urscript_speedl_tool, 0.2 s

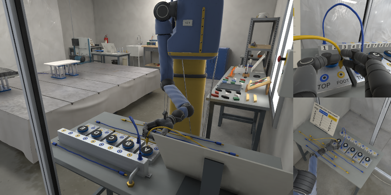R 4 516 848, -70 11 -70, -71 0 71, 1, tips 0 -15 159, 15 5 161, -15 12 161. Base. Camera 605, 0 34 94, 100 0 0

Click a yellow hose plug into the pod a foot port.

speedl(in_tool([0.000, 0.000, 0.000, 0.00, 0.00, 0.00]), a=5)
rq_move(255)
set_thumb([0.000, 0.000, 0.000])
set_index([0.000, 0.000, 0.000])
set_middle([0.000, 0.000, 0.000])
set_base([0.000, 0.000, 0.00])
